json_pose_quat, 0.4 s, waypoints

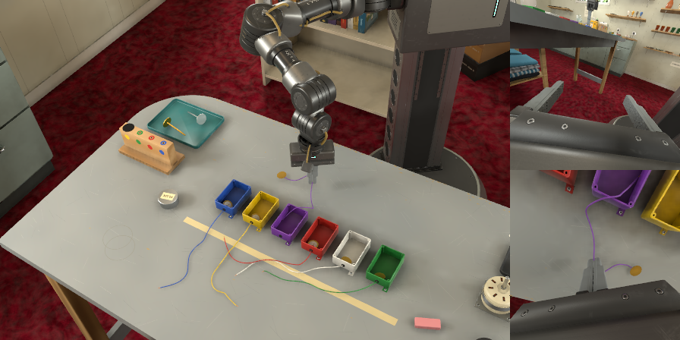R 479 -484 888, 0 0 -100, -4 -100 0, 0. L 474 137 744, -14 -98 -13, -99 14 -3, 110. Camera 1514 -609 2062, -68 -2 -73, 7 99 -8
{"right": {"position": [0.479, -0.484, 0.888], "rotation": [0.002, 1.000, -0.021, 0.002], "gripper": 0.000}, "left": {"position": [0.474, 0.137, 0.744], "rotation": [0.492, 0.484, -0.573, 0.441], "gripper": 0.110}}

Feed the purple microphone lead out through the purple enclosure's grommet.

{"right": {"position": [0.445, -0.427, 0.887], "rotation": [0.002, 0.972, -0.235, 0.000]}}
